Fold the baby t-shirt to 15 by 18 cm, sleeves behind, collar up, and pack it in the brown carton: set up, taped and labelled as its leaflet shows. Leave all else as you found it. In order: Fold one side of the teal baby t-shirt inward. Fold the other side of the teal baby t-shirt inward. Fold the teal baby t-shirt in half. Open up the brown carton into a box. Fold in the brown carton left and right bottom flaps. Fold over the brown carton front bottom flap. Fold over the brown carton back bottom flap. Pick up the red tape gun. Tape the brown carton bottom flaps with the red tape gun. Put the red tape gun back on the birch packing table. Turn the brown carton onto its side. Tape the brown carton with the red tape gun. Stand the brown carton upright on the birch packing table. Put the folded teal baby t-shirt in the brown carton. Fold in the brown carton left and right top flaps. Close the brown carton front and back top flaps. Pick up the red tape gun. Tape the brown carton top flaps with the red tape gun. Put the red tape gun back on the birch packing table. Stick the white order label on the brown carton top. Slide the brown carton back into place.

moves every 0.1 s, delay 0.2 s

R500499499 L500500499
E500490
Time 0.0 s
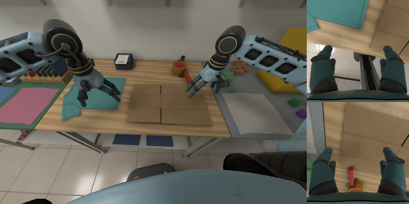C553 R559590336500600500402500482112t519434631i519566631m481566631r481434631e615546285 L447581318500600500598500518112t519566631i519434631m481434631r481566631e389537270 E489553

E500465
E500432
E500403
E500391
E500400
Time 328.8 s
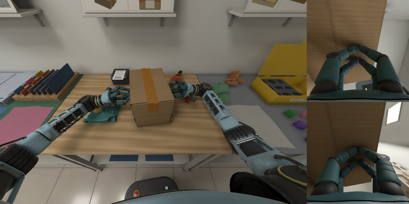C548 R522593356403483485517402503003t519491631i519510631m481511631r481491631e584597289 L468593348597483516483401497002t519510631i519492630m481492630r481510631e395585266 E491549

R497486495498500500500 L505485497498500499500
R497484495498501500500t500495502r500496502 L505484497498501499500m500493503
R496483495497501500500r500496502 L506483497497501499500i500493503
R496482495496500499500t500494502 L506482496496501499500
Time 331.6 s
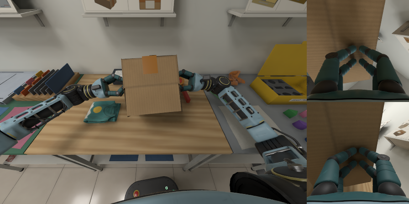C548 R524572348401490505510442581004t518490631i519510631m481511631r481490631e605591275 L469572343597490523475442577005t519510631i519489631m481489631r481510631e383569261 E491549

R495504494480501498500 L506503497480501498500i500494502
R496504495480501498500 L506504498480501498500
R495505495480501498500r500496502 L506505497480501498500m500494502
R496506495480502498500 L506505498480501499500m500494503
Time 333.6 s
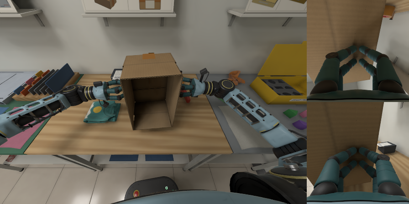C548 R524578345401502512512513598005t519490632i519510631m481511631r481490632e612585270 L469578342597502523477513596004t519510631i519490631m481490631r481510631e382562262 E491549

R495505493480501499500e501499499 L506504496480501499500m500491503
R495505493480501499500e501498499 L506505496480501499500
R496505494480501499500t500494501 L507505497480501499500
R496505494480501499500r500495501 L507505497480501499500i500492503
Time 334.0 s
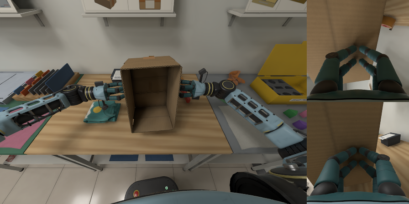C548 R524580344401505512513534593004t519490632i519510631m481511631r481490632e614583269 L469580341598506521478533592004t519510631i519490631m481489631r481510631e382560263 E491549

R496505494480501499500 L507505497480502500500m500492503
R495506494481501499500 L506505496481502500500
R495506494481501499500r500494502 L506506496481501500500m500493503
R495506494482501499500 L506507496481501500500
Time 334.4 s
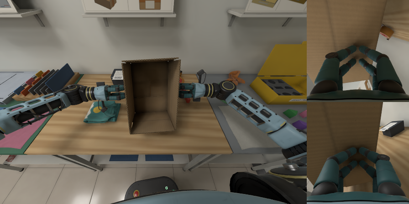C548 R525582342401509511514553583005t519490631i519510631m481511631r481491631e615580268 L470582340598509518480553582005t519510631i519489631m481488631r481510631e382558264 E491549

R496506494482501499500 L506507497482501500500i500493503m500494504
R496507494483501499500r500493503 L506507497482501500500
R496508495483501499500 L506508497482500500500
R495509495483501499500t500494503 L506509497483500500500m500493503
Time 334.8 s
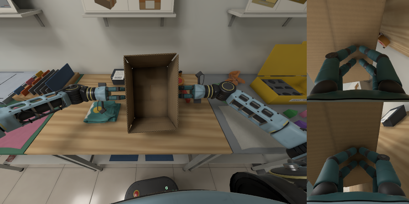C548 R525584341401512510516569571004t519490630i519510631m481511631r481491630e616578268 L470584340598512515481569570005t519510631i519489631m481489631r481510631e383557265 E491549

R495509495483501498500r500493503 L506509496483500501500
R495510495483501498500 L506510496483501501500
R495510495484502498500 L506510497483500502500
R495511495484502498500 L506511497484500502500m500492502
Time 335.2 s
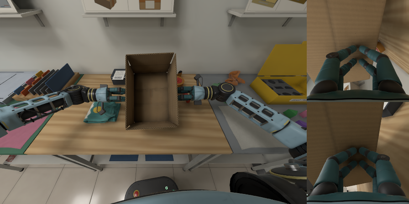C548 R525587340401515509517581556004t519490631i519510631m481511631r481490631e617577268 L470587339598515512481581556004t519510631i519490631m481490632r481510631e384556266 E491549

R495511495485502497500r500493503 L506511497484500502500i500493502
R495512495485501497500 L506512497485500503500
R496512496485501496500 L506512497485500503500
R496513496485501496500 L506512497486500503500i500491503m500491503
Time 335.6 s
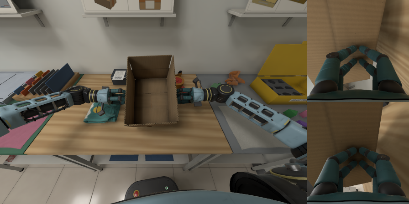C548 R525591339402518508520590540004t519490631i519510631m481511631r481490631e617575269 L470591339598518510479589540004t519510631i519490631m481491631r481510631e385555268 E491549

R496512496486501496500r500492503 L506512497486500503500m500490503
R495513496486501496500t500494502 L505512497486500504500
R495513496487501495500 L505512497486500505500i500490503m500489503
R495513496487501493500 L505512497487500507500
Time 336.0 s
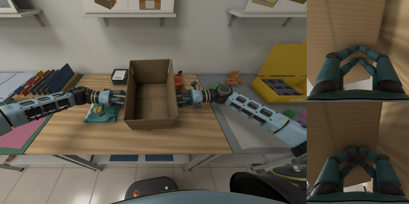C548 R525595339403523506523594524005t519490631i519510631m481511631r481490631e617575269 L470595338597522506477594525003t519510631i519491631m481491631r481510631e386555270 E491549

R496513496488501492500 L506513497488500507500
R496512496490501492500 L505513497490500507500m500489503
R495512497492501493500 L505512498491500507500i500490503e508492511
R495512497494500493500 L505512498493500507500e507493510
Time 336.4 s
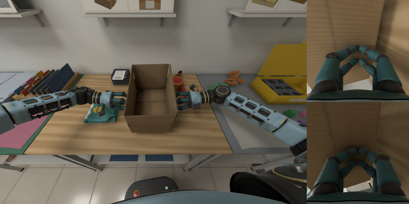C548 R525599338404529503529595510005t519490631i519510631m481511631r481490631e617574270 L470599338596529503471595511003t519510631i519490631m481491630r481510631e388553272 E491549

R495512498495500494500 L505512498495500506500e507494509
R495513498496500494500r500491502 L505513498497500506500i500490504m500489504
R495513498497500495500 L505513498498500505500i500489504m500488504
R495513497498500496500 L505513498498500505500
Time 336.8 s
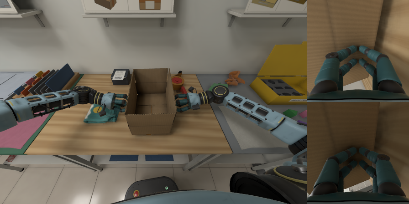C548 R525604338407536501536593503004t519490631i519510631m481511631r481490631e616574272 L470604338593536501464593503004t519510631i519490630m481490630r481510631e389551274 E491549

R495511498499500496500r500490503 L505511498499500504500m500488504
R495508498 L505508498
Lm500488504
hold
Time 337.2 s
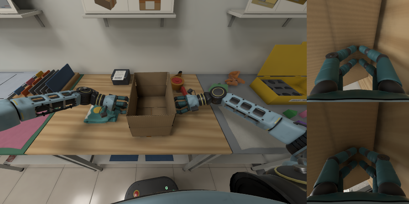C548 R525608337409541501541591500004t519490631i519510631m481511631r481491631e616575272 L470608338591541500459591500004t519510631i519490631m481490631r481510631e391551275 E491549

hold
Lm500488504
Rt500493503r500489504
R495498498 L505498498499500500500
R495496498498499501500t500492503 L505496499498500499500
R494493499496499502500 L505494499496500499500
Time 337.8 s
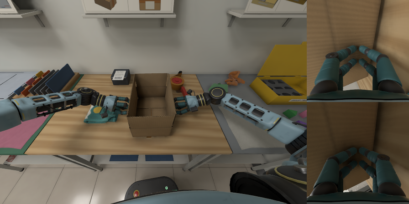C548 R525610338409542501542591500004t519490631i519510631m481511631r481491631e616575273 L470610338591542500458591500004t519510631i519490631m481490631r481510631e391551275 E491549

R494491500495499502500t500492502r500489503 L505491499495500498500
R494489501494499502500 L504489500494500498500
R494488502493499503500 L504488500493500497500i500489504
R493486503491499503500 L503487500491499497500
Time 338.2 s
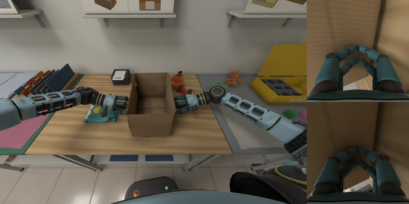C548 R525608338409541499541591497004t519490631i519510631m481511631r481490631e615575273 L470608338591541499459591497004t519510631i519490631m481490631r481510631e391551276 E491549

R493485503490499504500r500489503 L503485501490499496500
R492485504489499504500 L503484501489498496500
R492485504488499504500 L503484502488498495500m500488504
R492485504487499504500 L503485502487498495500
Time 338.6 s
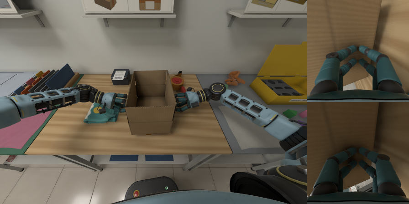C548 R525604339408538495538592489005t519489631i519510631m481511631r481490631e614576275 L469604338592538496462592488004t519510631i519490631m481490631r481510631e392550276 E491549

R492485504486499503500 L503486502486498495500
R491486505486499503500 L503486502486498496500i500490503
R491486505485499503500t500494503r500490504 L502487502486498496500
R490487505485499503500 L502487502486497496500
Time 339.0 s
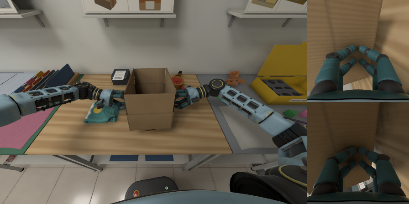C548 R524599341406533489535591477005t519489631i519510631m481511631r481489631e611577279 L468599339594533494467591475005t519510631i519489632m481489632r481510631e392549277 E491549

R490487505484500503500 L502487502485497495500m500489503
R490488506484500503500 L502488503485497495500i500491503
R490488506484500503500t500494502r500490503 L502488503484497495500
R490489507484499502500 L502489503484497496500
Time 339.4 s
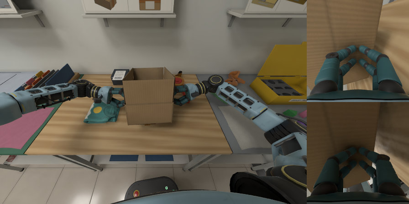C548 R523595343405527484532587462005t519489632i519510631m481511631r481489632e608578283 L467595341596527492472587459005t519510631i519489632m481489632r481510631e393549278 E491549

R490489507483500502500t500495502 L502490503483497496500
R489491506483500501500t500495501 L502491503483496496500i500492502
R490492505482500501500r500491503 L502492503483496496500
R490494505482500501500t500496501 L503493503483496496500m500490502
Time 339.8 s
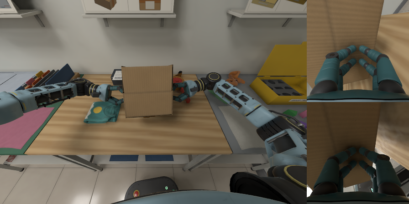C548 R522592346404521479529579447005t519489632i519510631m481511631r481489632e604579286 L466592342597521492478579443005t519510631i519489632m481489632r481510631e394549278 E491549

R490495506482500500500r500491503 L503494503482497496500
R490495506482500500500e488502510 L503495503482497496500i500493502m500491502e507501506
R490496506481500500500e487500513 L503496503481496496500e507501506
R490496506481500499500e487499513 L503496503481496496500m500492503
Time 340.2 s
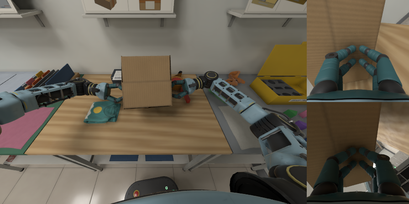C548 R520589348404515476528568432005t519489631i519510631m481511631r481489631e601580290 L465589344599515493484568428006t519510631i519488631m481488631r481510631e395550279 E491549

R491496506480500499500t500497501r500491502e487498512 L503496502480496496500i500494503
R491496505480500498500 L503496502480497496500
R491497505480499498500 L504497502480498497500m500493503
R492497504480499498500r500491503 L504498502480498497500
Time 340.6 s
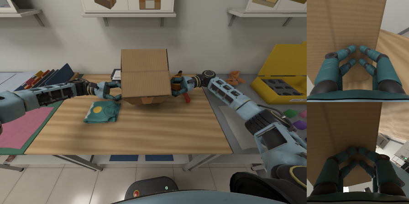C548 R519588351404510474527552419005t519489631i519510631m481511631r481489631e598579293 L464588345599510495491552415005t519510631i519488631m481488631r481510631e395550280 E491549

R492499504480499498500 L504499502480499497500i500495502
R493501503480499497500 L504501502480499497500m500493503
R493503502480498497500 L504503502481500497500i500495502
R493504501482498497500 L505504502482500498500m500493503
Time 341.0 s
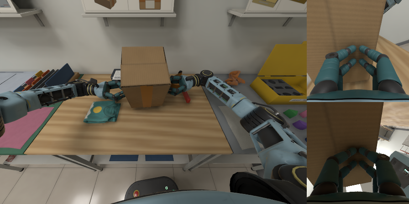C548 R518587353404505472528532410005t519489631i519510631m481511631r481489631e595579296 L464587346600505496495531405005t519510631i519489631m481489631r481510631e396550280 E491549

R494505501484499498500 L505505501485500498500
R494506499488499498500t500497502 L505506500487500498500i500495502m500493503
R494508498490499499500 L505508499490500498500i500495502
R494508497493499499500e493500504 L505508498492501499500
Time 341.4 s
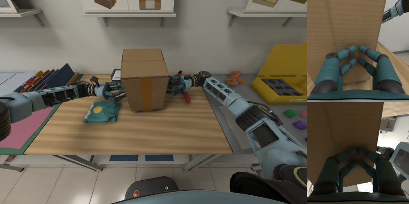C548 R518588355405502470530511405005t519489631i519510631m481511631r481489631e591579298 L463588348600502497496512401005t519510631i519489631m481489631r481510631e398552281 E491549

R494509497494499499500 L506509498495501499500
R495507497 L506507498496501499500
hold
Li500495502
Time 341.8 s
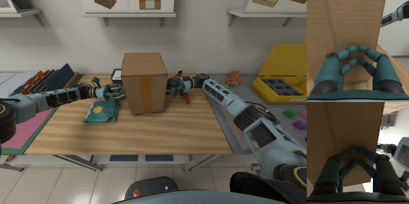C548 R518591355405500470530502405004t519490631i519510631m481511631r481489631e590579298 L463591348600500497497502400005t519510631i519489631m481490631r481510631e399554282 E491549

R494500497r500492504
hold
Li500495502m500492502
Rr500492503 Li500495502
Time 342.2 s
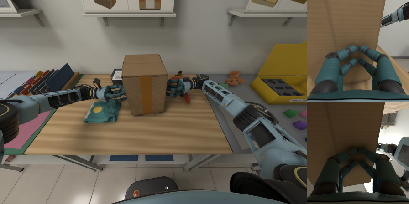C548 R518593355405500470530500405004t519490631i519510631m481511631r481489631e590579298 L463593348600500497497500400004t519510631i519489631m481490631r481510631e399555283 E491549

hold
R495500497 L505500498m500491503
R496502497t500497501 L504502498
R498502497 L502502498
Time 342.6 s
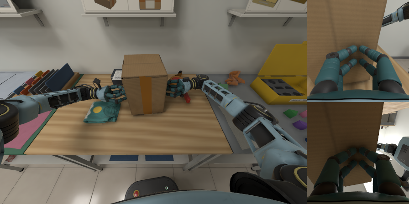C548 R518593355405500470530500405005t519490632i519510631m481511631r481490632e590579298 L463593348600500497497500400003t519510631i519490631m481490631r481510631e399555283 E491549

R501502498 L499502498
R503500498 L497500498
R505499499t500498500r500494502 L495499497
R506498499500500500500t500501499r500496501 L494497497
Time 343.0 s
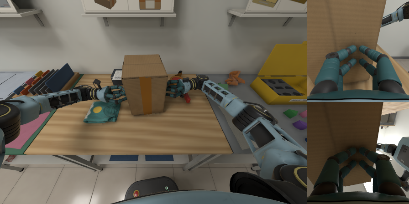C548 R518593355405500469531500405006t519488632i519510631m481511631r481488632e589580298 L463594347600499497497500400006t519510631i519488632m481488632r481510631e400556283 E491549

R507497499t500503499r500501499 L493496497i500501499m500503499
R507495499r500505498 L493495498i500504498m500506498
R507494500r500506498 L493495498m500507498
R506493500r500505498 L494494498
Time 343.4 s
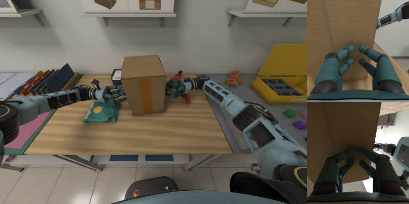C548 R520593355405500469531500405006t519488632i519510631m481511631r481483634e590579298 L461593347600499496496500400008t519510631i519485633m481483633r481510631e399556282 E491549

R505494500 L495494498
hold
hold
hold
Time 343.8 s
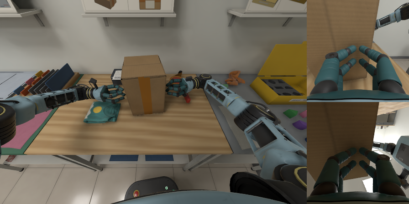C548 R522592356405500469531500405004t519490631i519510631m481511631r481489631e591579298 L459592347600499496496500400005t519510631i519489631m481489632r481510631e398555282 E491549

R500499498
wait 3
R501498499503501500500t500490500i500510500m500510500r500490500 L500498498501500501500
R501496499506501501500t500478500i500522500m500522500r500478500 L499497498502500501500
R502494499508502502500t500479500 L499495498503499501500
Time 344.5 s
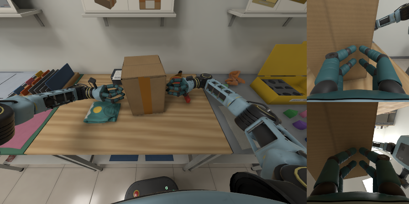C548 R522591356405500469531500405004t519490631i519510631m481511631r481489631e591579298 L459591347600499496496500400005t519510631i519489631m481489632r481510631e398555281 E491549

R503492499510502502500i500515499 L499495499504499501500
R504491499512503503500m500507499 L499494499505499502500
R504491499514503503500 L499494498505500502500
R504491499515503504500 L499493498505500502500
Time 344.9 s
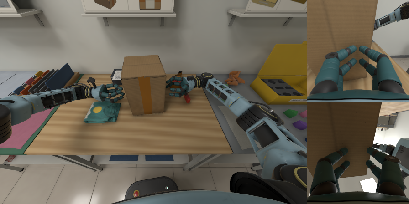C548 R523590356404501471529508405045t519469632i519530632m481530632r481470631e592578297 L459590347600501497497502400005t519510631i519489631m481489632r481510631e397554281 E491549

R504490499516503504500 L499493498505499502500
R504489499517504504500 L499492499506499502500
R504489499518504504500 L498492498507499503500
R505488499520504504500 L498491498507499503500
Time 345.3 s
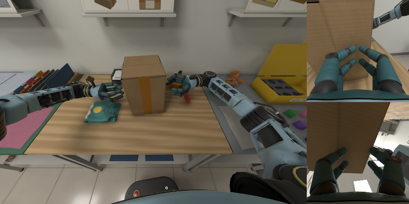C548 R524587356403502474525524406049t519467631i519533631m481533631r481467631e595578296 L458588347600503497497508400005t519510631i519489631m481489632r481510631e396552280 E491549

R505488500522504505500 L499490498508499503500
R506489500523505505500 L498490499508499503500
R506490500524505506500e504508492 L499490498508499503500
R505491500524505506500e502512491 L499490499508499503500
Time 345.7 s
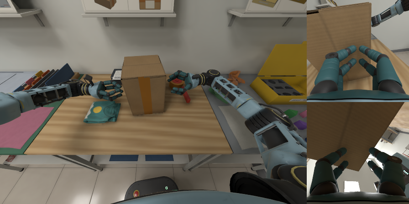C548 R525583356402502479520545413050t519467631i519533631m481533631r481467631e598578293 L458586347600506499498516401005t519510631i519489631m481489632r481510631e394549278 E491549

R505493500524505505500e499515492 L499490498508499503500
R505494500524504504500e496514495 L498490499509499503500
R505495501524502503500 L499490498509499503500
R505496501525499502500 L499490498509499503500
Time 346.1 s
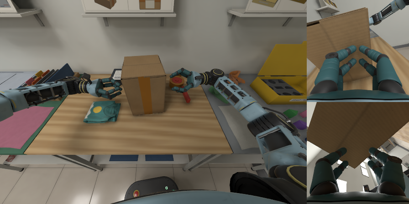C548 R527580357401501485512568427050t519467631i519533631m481533631r481467631e600581290 L457583347600510501499524403005t519510631i519489631m481489632r481510631e392547276 E491549

R505497501525498500500 L499490499508499503500
R504496501525497499500 L499490498508499503500
R504496501525497499500 L499490499508499504500
R504496501525497499500 L499489498509498503500
